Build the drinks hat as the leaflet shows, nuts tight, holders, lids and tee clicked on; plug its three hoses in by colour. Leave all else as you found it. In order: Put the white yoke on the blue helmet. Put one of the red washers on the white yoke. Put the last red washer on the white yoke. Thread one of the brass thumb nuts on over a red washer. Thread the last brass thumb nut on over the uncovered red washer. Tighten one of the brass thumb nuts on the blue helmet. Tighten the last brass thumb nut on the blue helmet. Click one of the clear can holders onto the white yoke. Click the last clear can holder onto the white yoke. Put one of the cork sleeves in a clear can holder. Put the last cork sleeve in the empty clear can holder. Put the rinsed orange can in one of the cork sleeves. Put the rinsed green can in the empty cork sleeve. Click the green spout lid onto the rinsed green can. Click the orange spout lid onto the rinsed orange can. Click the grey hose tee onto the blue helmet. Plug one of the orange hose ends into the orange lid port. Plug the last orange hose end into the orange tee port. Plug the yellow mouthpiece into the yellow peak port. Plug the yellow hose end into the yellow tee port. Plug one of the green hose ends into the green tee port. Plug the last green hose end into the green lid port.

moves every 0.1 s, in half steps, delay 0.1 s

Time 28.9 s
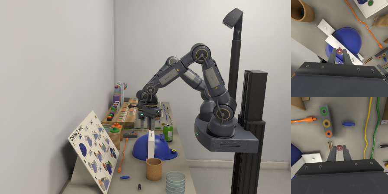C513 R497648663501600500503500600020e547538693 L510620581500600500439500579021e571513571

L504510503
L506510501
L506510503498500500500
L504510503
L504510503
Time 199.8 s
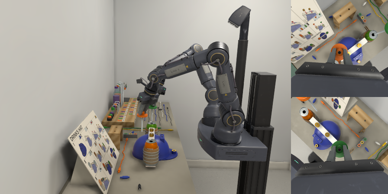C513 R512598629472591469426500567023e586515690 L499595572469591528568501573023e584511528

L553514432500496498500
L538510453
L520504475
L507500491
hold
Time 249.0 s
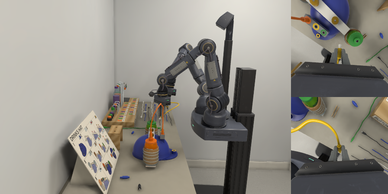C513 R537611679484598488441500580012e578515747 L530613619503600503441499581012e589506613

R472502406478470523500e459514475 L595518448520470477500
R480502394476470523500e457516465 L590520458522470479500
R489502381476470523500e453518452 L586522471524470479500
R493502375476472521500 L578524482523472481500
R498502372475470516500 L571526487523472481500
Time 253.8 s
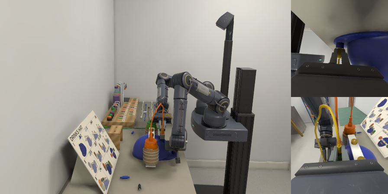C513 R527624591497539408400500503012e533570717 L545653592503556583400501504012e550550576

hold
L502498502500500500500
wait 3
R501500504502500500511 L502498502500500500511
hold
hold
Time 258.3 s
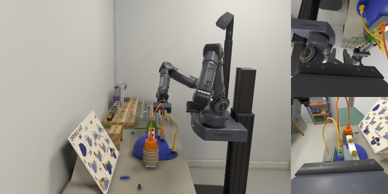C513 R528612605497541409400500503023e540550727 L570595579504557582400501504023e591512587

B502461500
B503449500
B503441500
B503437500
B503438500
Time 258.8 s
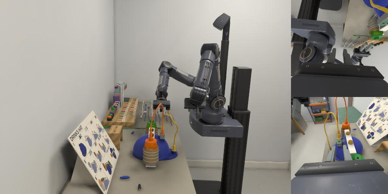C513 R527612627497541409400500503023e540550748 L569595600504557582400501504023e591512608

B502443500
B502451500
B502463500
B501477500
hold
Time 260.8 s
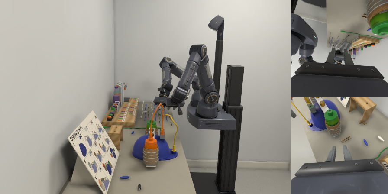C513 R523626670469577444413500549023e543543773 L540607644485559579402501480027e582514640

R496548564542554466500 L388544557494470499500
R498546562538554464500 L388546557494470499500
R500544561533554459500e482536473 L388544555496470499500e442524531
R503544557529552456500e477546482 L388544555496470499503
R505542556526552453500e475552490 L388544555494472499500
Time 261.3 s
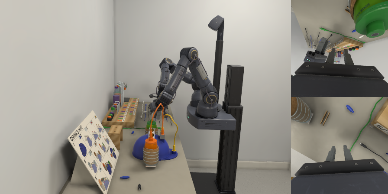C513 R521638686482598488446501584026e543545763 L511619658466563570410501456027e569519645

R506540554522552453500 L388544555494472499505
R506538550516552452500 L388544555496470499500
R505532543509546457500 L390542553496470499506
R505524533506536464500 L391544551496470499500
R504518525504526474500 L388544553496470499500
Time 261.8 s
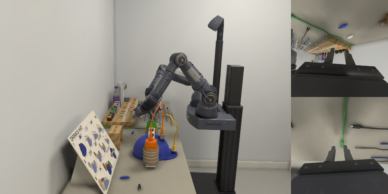C513 R522647697519598502484501599026e536558763 L484630670453566559423501437033e554527655

R504510513502514486500 L388544553496472499500e444556558
L388544555496472499500e445562566
L390542553496470497500
L393542552496470497503
L397540550496472499500
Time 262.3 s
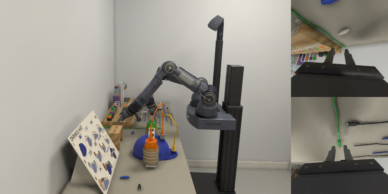C513 R522650700531595501496500600026e535563765 L452643684441569542443501418033e540542669

L404538545496476499500
L423528536498480500500
L445520528498484500500
L470508513
L491500507
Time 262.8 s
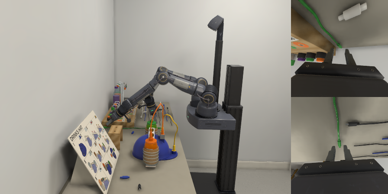C513 R522650700531595501496500600026e535563765 L432651694436571529459500409036e532561684

hold
hold
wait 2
L502498498
hold
L502496498
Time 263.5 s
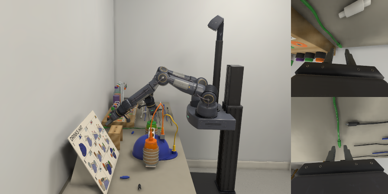C513 R522650700531595501496500600026e535563765 L431651694436571529459500409036e532563685

hold
L502498500
hold
R504508501 L497506504
R510524502498502500500 L486518510
R516538503e493526505 L476530512
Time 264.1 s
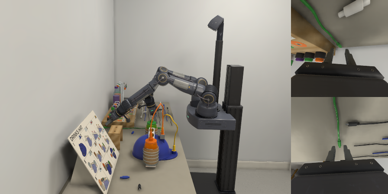C513 R523650700531595501496500600026e535563765 L431652694435571529459500409036e532563685

R516542501 L471532516
R516538501 L475528514
R510528500 L484518510
R508516501 L491512505
hold
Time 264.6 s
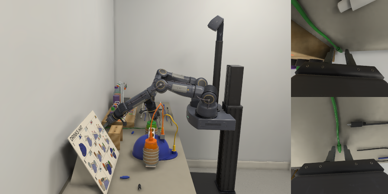C513 R526660700531595500497500600026e533568765 L424659697436571529459500409036e529577687

hold
hold
R502500500500500500474 L504498503500500500464
hold
hold
hold
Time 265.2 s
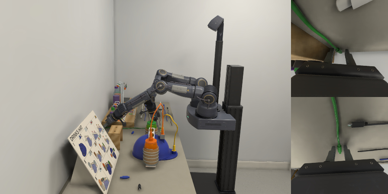C513 R526661700531595500497500600026e533568765 L424660697436571529459500409036e529578687

hold
hold
hold
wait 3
R502472500 L502474498
R500444500 L504444499e505456493
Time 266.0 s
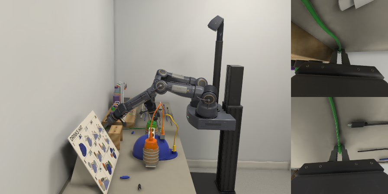C513 R526661700531595500497501600012e533568765 L424660698436571529459500409012e529578687

R498418500 L508414501e510430487
R496408501 L511406498e514428490
R494414501499496504500 L518414489499504496500e517436493
R492424499501492508500 L528424478497508491500e517442493
R490434496500488514500 L543432458494514487500
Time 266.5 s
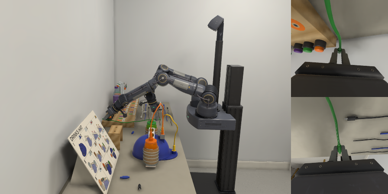C513 R525644700531595500497501600012e536557767 L425643697436571529459500409012e532562685

R485434494499482518500e516464501 L555434444491518482500
R483430493497478522500 L566430431487522480500
R483428493496476524500 L570428426485526477500
R483430491496476526500 L575430421484526475500
R480436487494474527500 L581438414480528475500
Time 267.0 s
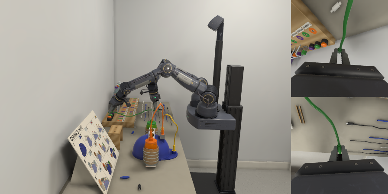C513 R521626699516599502482501598012e541546768 L438625684451581532446500416012e539545679

R480448483491470531500 L585450410478532474500
R481460479489468533500 L590462407476534474500
R482472471485466532500e510484516 L595476402472536473500
R485484467483466532500e503494519 L592490403468536475500
R484496463481464531500 L593500401465536476500
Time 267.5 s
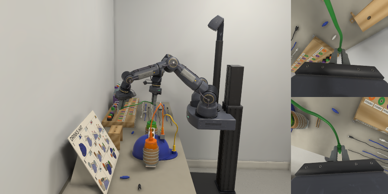C513 R516612693487599493454500589012e547537770 L462612658481596523423500436012e544536672

R485500457479464533500 L595506400463538478500
R486502449475464530500 L597508402463540480500
R487502439473462530500 L598510404460540482500e523476522
R490504425469460528500 L600510405456542485500e529472531
R491502414468460525500 L599510410455542489500e535468534
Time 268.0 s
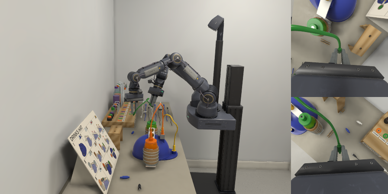C513 R511612681467588466427500569012e546538774 L486613633503600494406500465012e550529673

R493502404466460523500 L601510415455542491500
R493500392462460522500 L603512415454542495500
R494500384460458520500e458588473 L600512419452544498500
R499500376457456517500 L595512426449546502500
R504500387457458513500 L580510442450544506500
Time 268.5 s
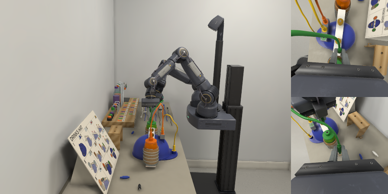C513 R509613654471565430407499537012e538552769 L512617610499589454400500502012e561520681

R508498400460462510500 L563510457456542509500
R509498420465468505500 L545508475464534508500
R509500443471476502500 L528506488472526508500
R507498469482486501500 L514502498483518507500
L506498501491508503500
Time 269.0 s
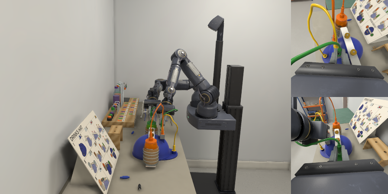C513 R511613630494537407400499506012e532590761 L527620600476568431406501534012e559526695

hold
R502500500
L502500502
R504506501496500497500 L502506502496500501500
R506516501494500497500 L500512502492502501500
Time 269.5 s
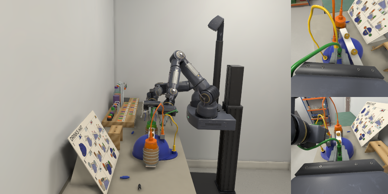C513 R512613628496534406400499504012e532594760 L527620600473565429407501537012e557528697

R504522503494500499500 L500516502
R504520501 L502516502496500499500
R504520501 L504518503
R502526500 L504524501
R500532500 L504532501
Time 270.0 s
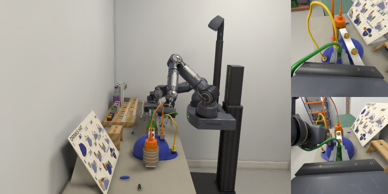C513 R512617629496529404400499504012e533600761 L527622600471561426407501537012e553535702

R500536498 L502538500
R503542496e505520497 L502544498
R503550496 L501546494
R503550494 L498542489
R501542494 L496532487
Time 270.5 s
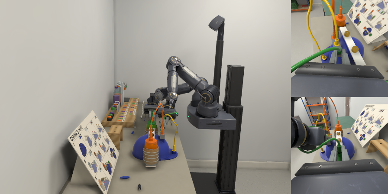C513 R512619629495526403400499505012e534606761 L528625602471560425407501537013e550539704

R501534494 L494520485
R501524494 L496514485
R503514496 L496506487
R503504496 L496502487
R502502498 L496500487
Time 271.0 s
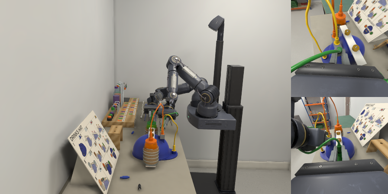C513 R512619629496527404400499504012e533604760 L528625602472562427407502537012e551537702

hold
L496500487
R502502498
hold
hold
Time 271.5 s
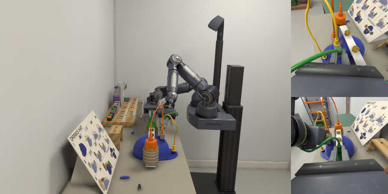C513 R512619629496530405400500504012e533602760 L528625601472563427407502537012e552535701

R502510498 L499508494
R502518498 L499514494
R502526498 L499520494
R503534496504500499500 L499526494
R501544496 L499532494
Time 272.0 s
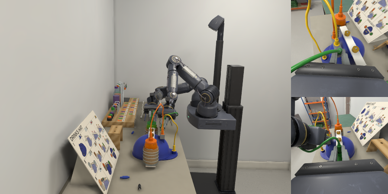C513 R512619629496528404400499504012e533603760 L528625601472561426407502537012e551537702

R501552494510500500500 L499536492
R501554494 L499536492
R501552494
R501540494 L497526491
R501528494 L497518491
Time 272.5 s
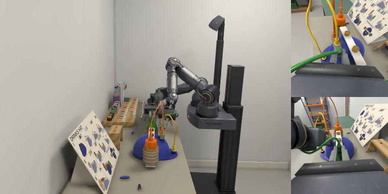C513 R512619629495526404400499505012e534605760 L528625602470559425407501537012e549541704

R501516496 L497510491
R501504496 L499502492
R502502498 L499500492
R502502498
R502502500
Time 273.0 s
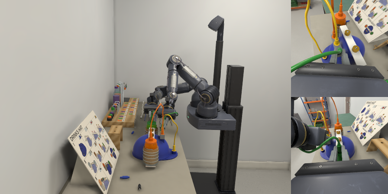C513 R512619628496530405400500504012e533601760 L528625601472563427407502537012e552536701

hold
hold
R502510500 L502506498
R502520500e505522497 L502514498
R502528502e506532499 L502520498
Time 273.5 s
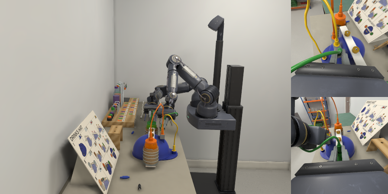C513 R512619628496531405400500504012e533600760 L527625601472562427407502537012e551536701

R502538500e505526497 L502526498
R502548500506498499500e504520499 L502534498
R502556498 L500538498
R501560496 L500540498
R501558496 L501540496
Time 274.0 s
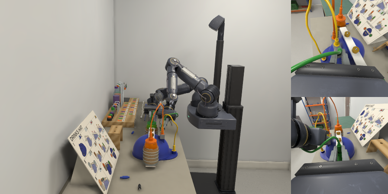C513 R512619629495526403400499505012e534606761 L527625601470558424407501537012e549541704

R501548496 L501532496
R501532494 L501522496
R501518494 L501512496
R501506496 L502502498
R502502498 L502500498
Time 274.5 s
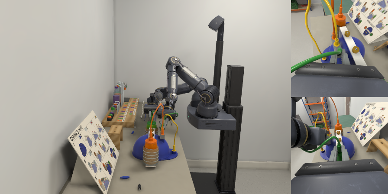C513 R512619629496528404400500504012e534604760 L527625601472561426407502537012e550539703

hold
hold
L502496500504500499500
L502490500511500496500
L502490500515500494500
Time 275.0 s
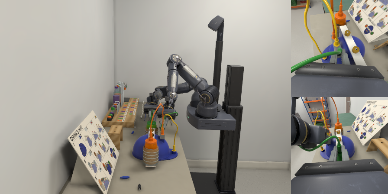C513 R512619628496531405400500504012e533601760 L527625601473564429407502537012e552534700

L502492502517498495500
R502502502 L502496502519498493500
L504496503522498491500
L504498503524498492500
L502498502524498492500
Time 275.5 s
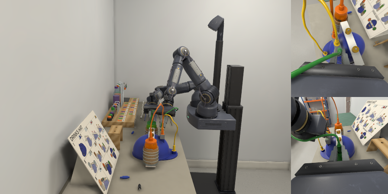C513 R512619628496531405400500504012e533601760 L528623601478578441407502537012e562520684

L502498502524498492500
L502496502524498492500
L504498503524498492500
L504498503524498492500
L502498502521500493500
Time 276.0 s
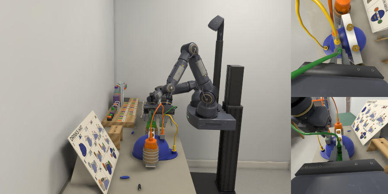C513 R512619628496531405400500504012e533601760 L528623601485589457406501535012e573512665

L501498504519500495500
L501500504517500495500
L504500503515500496500
L502500502509500497500
L502498502
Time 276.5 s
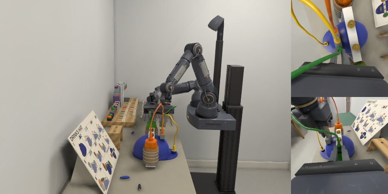C513 R512619628496531405400500504012e533601760 L528623601490596473406500535012e577512654

hold
hold
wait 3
L504500503
hold
hold
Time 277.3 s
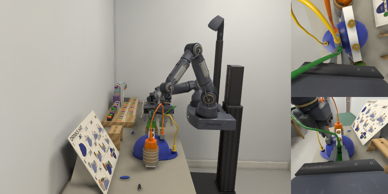C513 R512619628496531405400500504012e533601760 L528623601491596474406500535012e577512653

L502498502
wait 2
L501500504
L501504504500498498500
L501508504
L502508502
L502510500
L502510502
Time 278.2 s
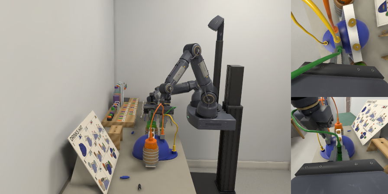C513 R512619628496531405400500504012e533601760 L528624602492596474406501534012e575513654

R502498502500500500500 L502496502
hold
hold
hold
hold
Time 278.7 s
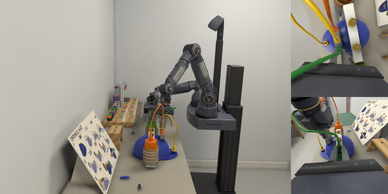C513 R512619628496531405400500504012e533601761 L528625602492596474406501534012e575513653

hold
L502504502
L502514502
L502522502500502500500
L502528502
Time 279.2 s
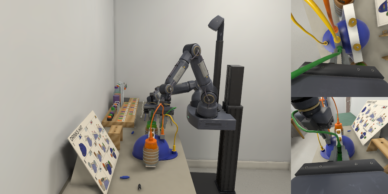C513 R512619629496531405400500504012e533601760 L528625602492596473406501534012e574513654

L502530502
L502534502
L502534502502500500500
R498500498
L502526502
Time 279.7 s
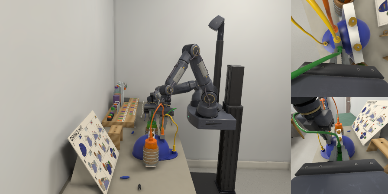C513 R513619629496531405400500504012e533601760 L528627602491596472406501534012e573514654

L502516502
L502508502
L502502502
L502500502
hold
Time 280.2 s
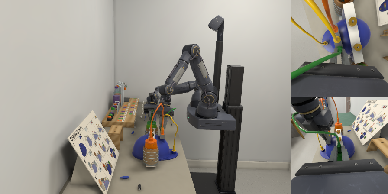C513 R512619628497531405400500504012e533601760 L528627602492596473406502534012e573514654

hold
L502500502500500502510
L502500502500500502506
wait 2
L502500502
hold
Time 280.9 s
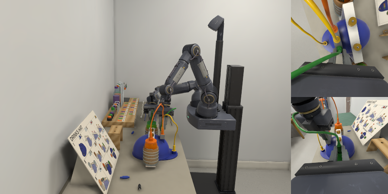C513 R512619628496531405400500504012e533601760 L528626602491596473406501534018e574514653

L502498498
L501492494
L499490492500500500482
hold
hold
hold
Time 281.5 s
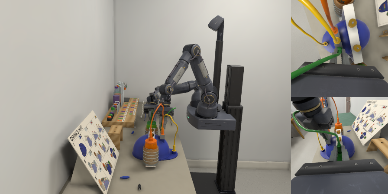C513 R512619628497531405400500504012e533601760 L527626601492596474406501534012e574514653

L500500500
L500506500
L500514500
L500520500
L500526500
L500532500
L500534498
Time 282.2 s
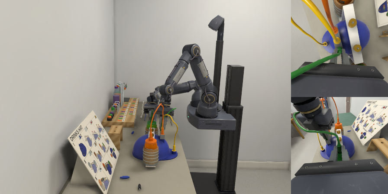C513 R512619629496531405400499504012e533601760 L527626601491596473406501534012e573514653

hold
L500530498
L500520500
L500512500
L500504500
